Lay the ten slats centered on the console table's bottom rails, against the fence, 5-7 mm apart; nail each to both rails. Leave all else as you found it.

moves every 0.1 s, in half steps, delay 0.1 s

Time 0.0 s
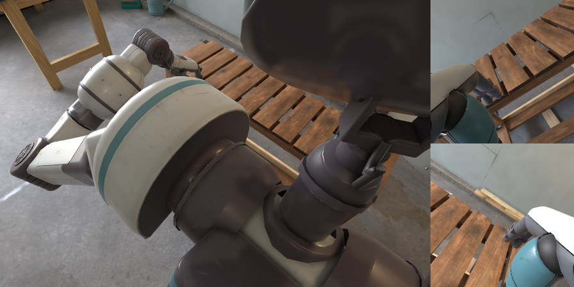C553 R614645388500600500566500575119t521486652i530630654m506630655e670611280 L477659438500600500434500425119t521513652i530370654m506370654e389646340

hold
R513508507502492498500t500503501i500497501m500496500 L523504512502492498500t500497501i500503501m500504500
R532520521504480496500t500507501i500493501m500493500 L559512530507480495500t500493501i500507501m500507500
R545528529504472496500t500510501i500490501m500490500 L584516541509474493500t500490501i500510501m500510500
R551530531504470496500t500511500i500490500m500490500 L592518543509472491500t500489500i500510500m500510500
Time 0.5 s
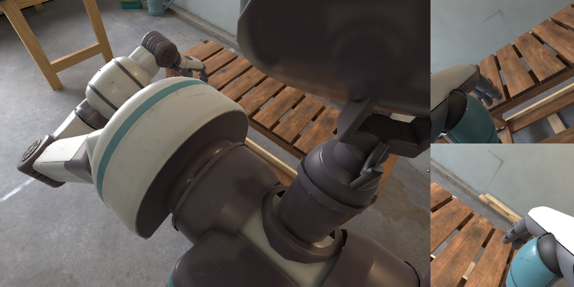C553 R619647390502600502559497581112t521492653i530623655m506625654e671611277 L485661442503600503441504419112t522508653i530377655m506375654e392647343

R551530531505468494500t500510500i500491500m500489500e512498463 L590518545509470489500t500490500i500509500m500511500
R549530531507468495500t500501500i500501500m500499500e512496465 L588518545509470489500t500499500i500499500m500501500
R547528531507470495500t500510501i500494500m500496500 L588516545509472489500t500490501i500506500m500504500e576550546
R549528531507470495500t500503500i500499500m500498500 L590518543509472489500t500497500i500501500m500502500
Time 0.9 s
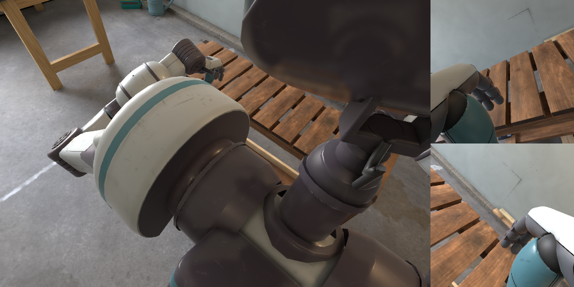C553 R629654398505600505538493592095t522501653i530617655m506616655e674610270 L505665452508599509461512409095t522499653i530383655m506384654e403654355

R551528531507470495500t500504500i500497500m500495500 L592518543509470487500t500496500i500503500m500505500
R551530531505470494500t500499500m500499500 L590520545507470487500t500501500m500501500
R549530531505468492500t500512500i500492500m500496500 L590518545507472487500t500488500i500508500m500504500
R547528531505468492500t500500499i500500499m500499500 L590518545507472487500t500500499i500500499m500501500
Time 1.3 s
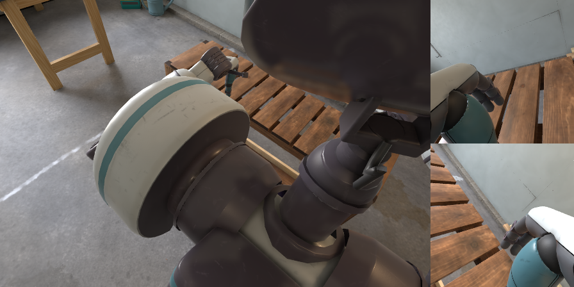C553 R640660405508599510516489598086t522506654i530613655m506612655e674610266 L524669462514598517483519403086t522494654i530387655m506388654e423666364

R547528531505470492500t500498500i500502500 L590520543507472487500t500502499i500501499m500501500
R549528531503470492500t500494500i500502500 L590518543506472484500i500498500
R549530531503470492500e501486514 L590518543506472484500
R549528533503470492500e500486518 L590518545506472484500
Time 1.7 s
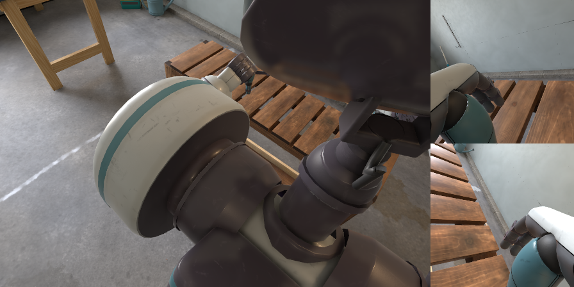C553 R650666412512598514492487599085t521506654i530612655m506611654e675609267 L543672472520595524505523403084t522494653i530389655m506390654e448676368

R549528531503470492500e498490522 L588514545506472484500e618520510
R549528531503470492500 L590506545504472484500e617510512
R547528531503470490500 L590502545504472482500e620502510
R547530531501472490500 L590508543504472482500e618498508
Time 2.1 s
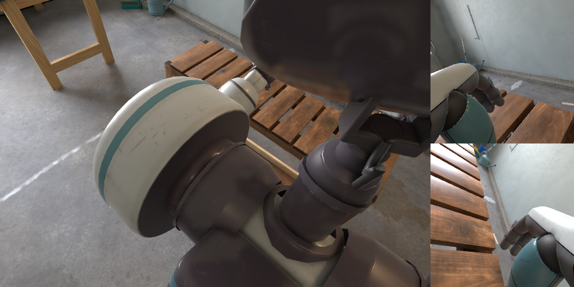C553 R661672419514597519469487594085t521506654i530611655m506611654e674607272 L563674483526592531528523407084t522494653i530389655m506390654e473680371

R547530529501472488500 L590516543502472482500e614494505
R547530531501470488500 L590524543502474482500e610486503
R547530531499470488500 L590528545502474482500e606480503
R547528533499472488500 L590532543502474480500e588468521
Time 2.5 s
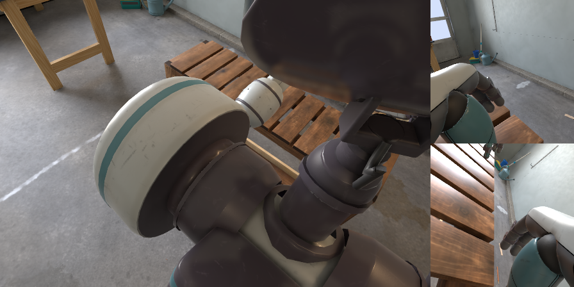C553 R671679426517596523448489585085t521506654i530611655m506611654e670610281 L582678492531587537549519415084t522494653i530389655m506390654e498678373

R547530531499472486500 L590532543502474480500e562454546
R547528531499470486500 L588532545500476480500e559444552
R534520524499478490500 L563524534500482484500e547456537
R515508512 L531512513e520480516
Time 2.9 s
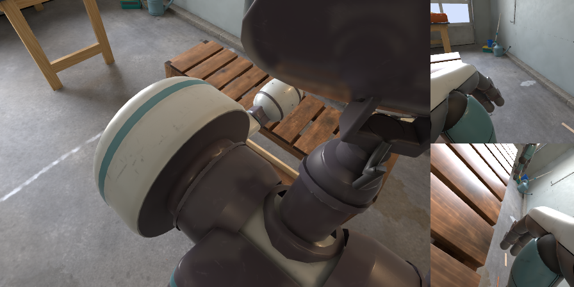C553 R681684433520594527431495572085t521506654i530611655m506611654e662615294 L601684502536583544565511425084t522494653i530389655m506390654e514669381

L504502500
hold
hold
hold
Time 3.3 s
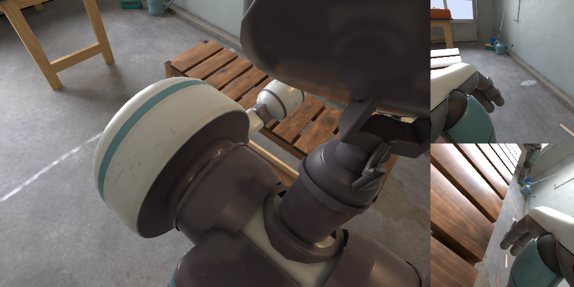C553 R682685433521594527430496571085t521506654i530611655m506611654e660615298 L603684503536582545567510427084t522494653i530389655m506390654e517666383

hold
R502502502 L500504502
L500504502
hold
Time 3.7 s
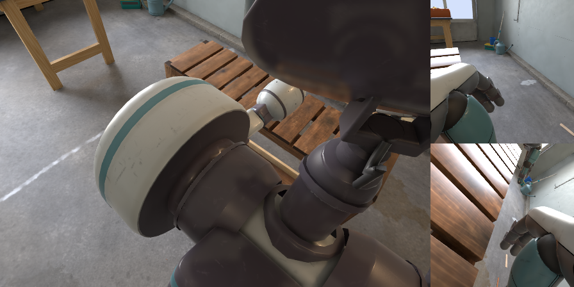C553 R683685434521594526430496571085t521506654i530611655m506611654e660615298 L603685503536582544567510426084t522494653i530389655m506390654e517667383

hold
hold
L500524500
L498546498
R500502500 L487542485
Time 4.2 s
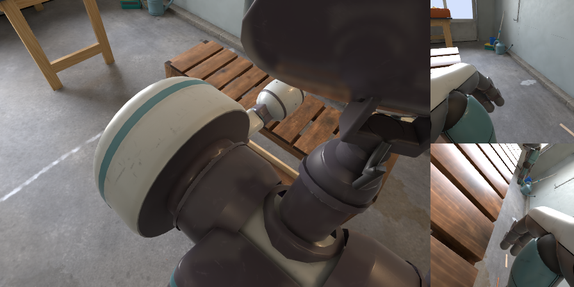C553 R683685434521594527430496571085t521506654i530611655m506611654e660615298 L603687504537582544567510426084t522494653i530389655m506390654e517667382

L475518471
L464504460
L460502456e452532475
L458502454e450530475
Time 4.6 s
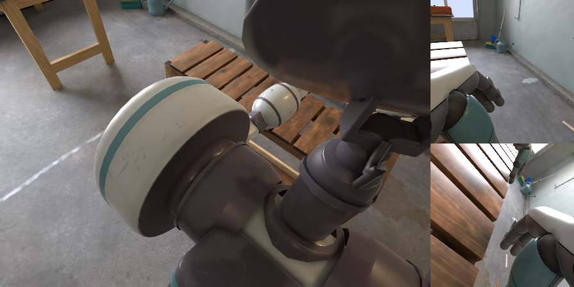C553 R683685434521594526430496571085t521506654i530611655m506611654e660615298 L598692498537582545567510426084t523494653i530389655m506389654e511672378

L462502456t498501501e456528473
L477498474m499500500e476516483
R500504500 L495490493e496502500
R500524500 L509470509t498500500e513488513
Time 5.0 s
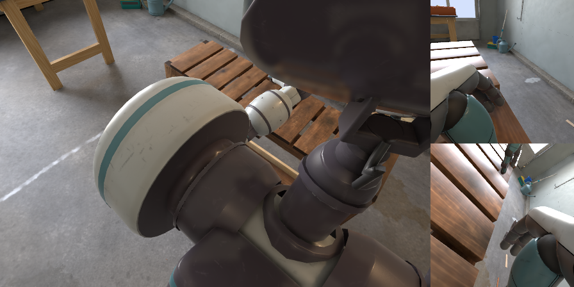C553 R683685434521594526430496571085t521506654i530611655m506611654e660615298 L591692490537582545567510426085t523495653i530389655m506389654e503678373

R498546498 L510456521e518482522
R487540487 L487466547t500499500e505478531
R475520471 L459488572e486476537
R466502460 L445496585e478474540
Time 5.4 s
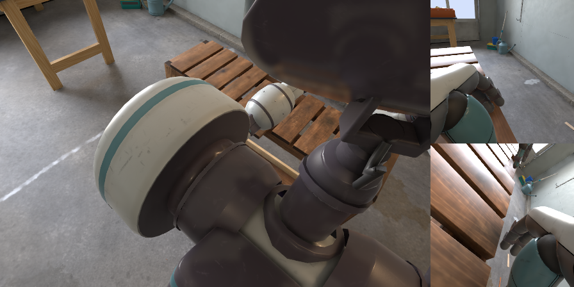C553 R682692433521594526430496571085t521506654i530611655m506611654e659619297 L592686493537582544567510426085t521495654i530389655m505389654e504674377

R460502454 L441498585e478474540
R455504451500498502500 L443500585e482474540
R460506454t505499500i502499500 L443500587e484470541
R477502474t505499500i502499500 L445500587e486468541
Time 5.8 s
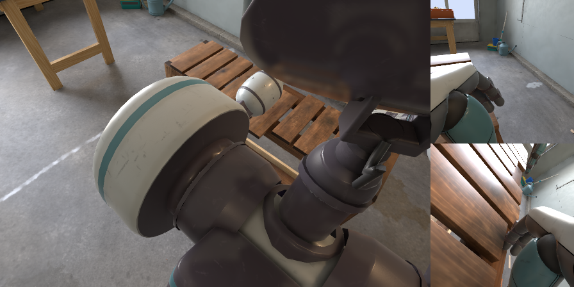C553 R674692424522594527430496571085t518506653i529611655m506611654e665619285 L579685513536582544567510426085t521495654i530389655m505389654e500669386

R493496493t506499500 L445498587e488464541
R505474509 L445502587e492462541
R508454519 L448504581e494462538
R487464545t500501500 L465524549e498478520
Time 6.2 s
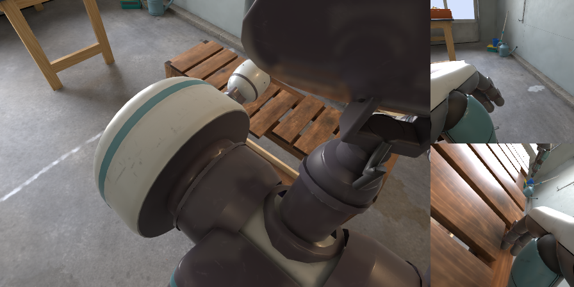C553 R671690421521594527429496571085t523505653i530610655m506611654e667618281 L567685532537582544567510426085t521495654i530389655m505389654e498661395

R459488572t498501500i499500500 L484544515e498500500
R443500587 L487542487
R445502589 L475522471
R445496587t499500500 L466504462
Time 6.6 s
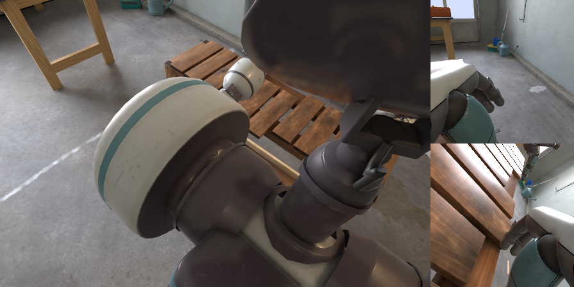C553 R665686434521594527429495571085t522505653i530610655m506611654e662616294 L562692537536582544567510426085t521494654i530389655m505389654e496660396

R443496585 L458502454t500500499
R443496585e437490586 L457502451
R445500587e431488588 L460502456
R447498589e419488590 L476498476t498501500
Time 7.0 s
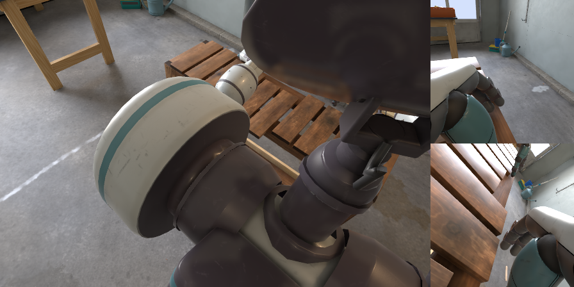C553 R653686453520594526429495571085t522505653i530610655m506611654e649616313 L554692528537582545567510427084t522494653i530389655m506389655e486667389

R448506579e409494587 L495494493t498501500
R469522551e428502559 L509470511
R488546515e459516524 L510454519
R491542485e508524483 L487466545t501500500e505468535
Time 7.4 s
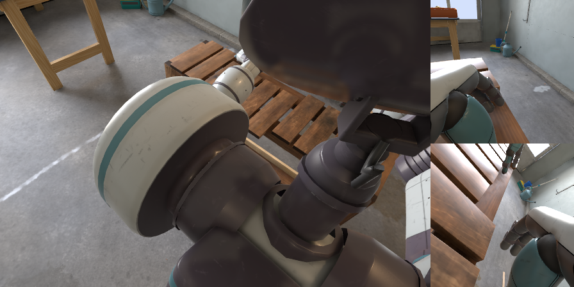C553 R642687469520594526429495570085t521505653i530610655m506611654e631614331 L551689526537582545567510427085t521495653i530389655m505389655e483668388

R479518470 L463484573e498458542
R468506461 L445498585e498456544
R458502456 L443502585e502454542
R455502451 L441500587e506450545
